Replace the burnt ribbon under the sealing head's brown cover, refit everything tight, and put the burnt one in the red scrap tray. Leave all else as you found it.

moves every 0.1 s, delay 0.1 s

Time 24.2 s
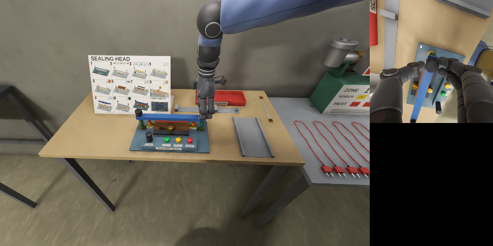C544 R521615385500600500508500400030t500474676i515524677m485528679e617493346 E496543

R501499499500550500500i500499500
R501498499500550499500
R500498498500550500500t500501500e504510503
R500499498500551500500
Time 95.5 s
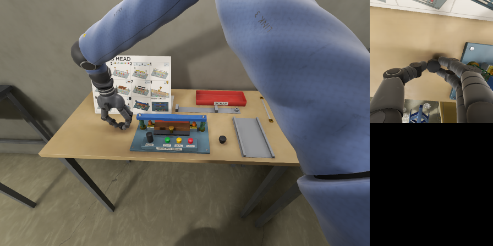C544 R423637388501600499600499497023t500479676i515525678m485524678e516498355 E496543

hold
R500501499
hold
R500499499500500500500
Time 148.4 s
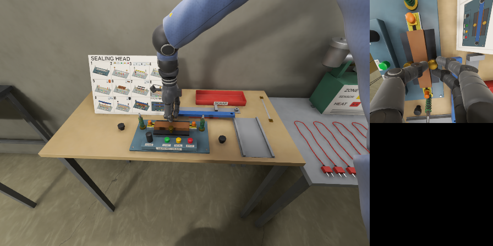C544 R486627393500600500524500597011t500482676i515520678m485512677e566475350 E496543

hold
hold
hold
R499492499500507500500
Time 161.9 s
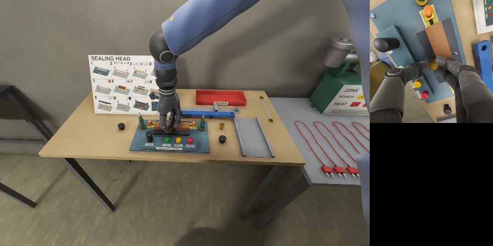C544 R485629377500600500557500582018t500480676i515519678m485521679e571477351 E496543

R498499500500551500500m500500499e510517510
R499499501500550500500i500502500
R499499500500550500500i500500501
R498500500500550500500t500499501e509517508
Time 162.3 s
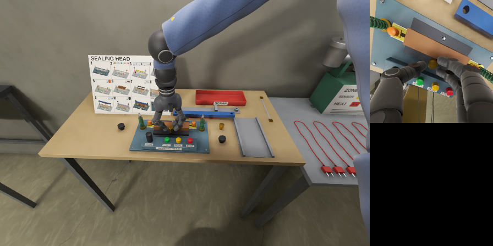C544 R485629377500600500597500522024t500477676i515523677m485523678e575483354 E496543

R499499501500550500500
R499499500500549499500
R500499500500550499500e507515507
R500499500500550500500
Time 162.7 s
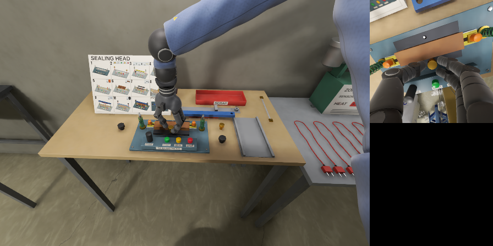C544 R485629378500600500588500452025t500476677i515523678m485523678e579489357 E496543

R500498500500550500500
R500499500500550500500e507515506
R500500499500550499500
R500499499500550499500
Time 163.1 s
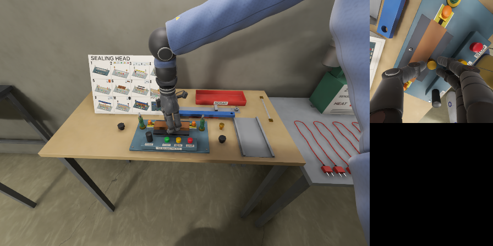C544 R485629378500600500534500406025t500476677i515523678m485522678e582495360 E496543

R500499499500550500500e507516506
R501499499500550500500
R501498498500550500500e506513504
R500499498500550499500
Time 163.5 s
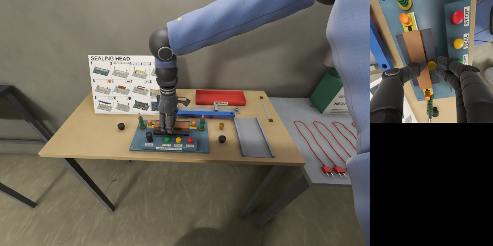C544 R486629378500600500462500407025t500476677i515523678m485522678e585501362 E496543

R500499498500550499500
R500499498500550500500e506513504
R500499498500549500500
R499498498500550500500
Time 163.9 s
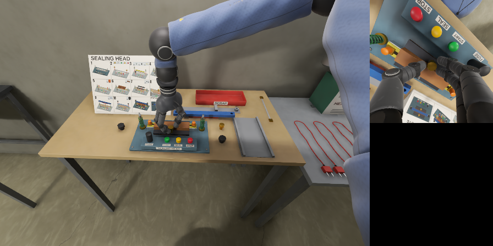C544 R486629378500600500410500456025t500476677i515523678m485522678e587506363 E496543

R499499497500550500500e504514504
R499499498500550500500
R499499498500550500500e503511503
R499500498500549500500
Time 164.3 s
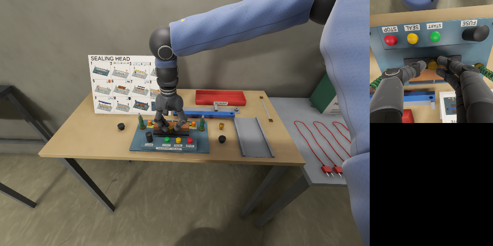C544 R486629377500600500404500527025t500476677i515523678m485522678e589511365 E496543

R498499497500546500500e499501500
R498499497500539500500e496490497
R498498498500530500500
R499498499500521500500
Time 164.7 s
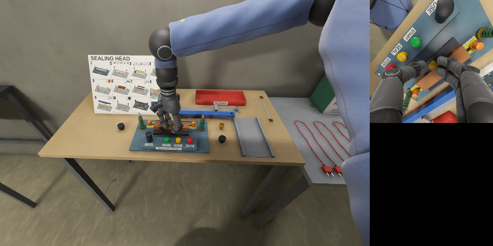C544 R486629376500600500440500580025t500476677i515523678m485522678e588511365 E496543

R499499499500512500500
R499499499500505500500
hold
hold
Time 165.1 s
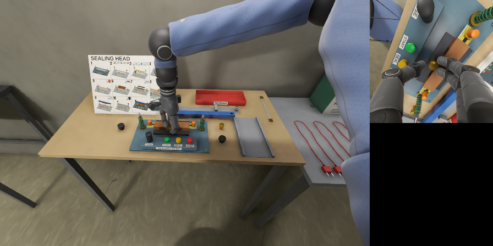C544 R486629376500600500459500591025t500476677i515523678m485523678e589512365 E496543

R499499499500499500500t500504500i500496500m500497500
R499499499500497500500t500506500i500495500m500496500e499497499
R500499499500495500500t500506500i500495500m500496500e499497499
R499498499500492500500t500506500i500494500m500501500
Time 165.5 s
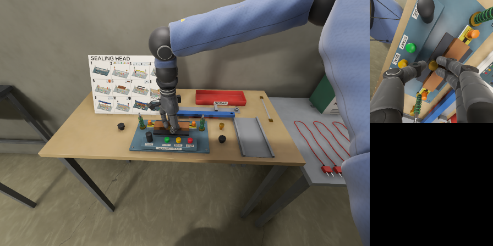C544 R486629377500600500457500590019t500479677i515520678m485521678e588511365 E496543

R500499499500485500500t500506500i500499500
R500499499500475500500t500503499i500497499m500497499
R500499500500464500500t500506497i500495498m500492498e498493498
R500499500500455500500t500510495i500491496m500489497
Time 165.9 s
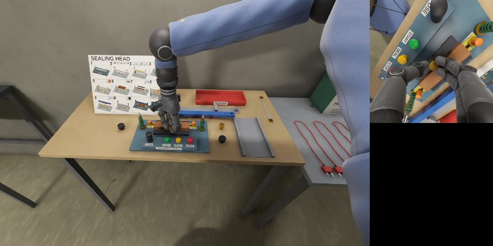C544 R486629377500600500438500579015t500483678i515519679m485522678e588510364 E496543

R500499500501452500500t500511495i500491497m500490497e497488496
R499499500501451500500t500512495m500490497
R499498500500450500500
R498499501500450500500e496491497
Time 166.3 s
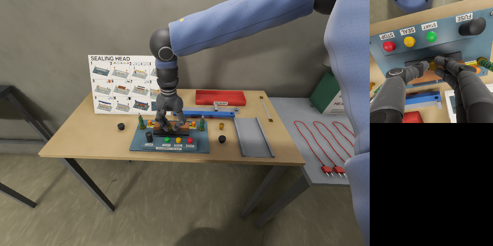C544 R487629377500600500403500523012t500483677i515516678m485519678e587504363 E496543

R498499500500451500500
R497498500500451500500e494488496
R497499500500451500500
R497499499500451500500e493490497
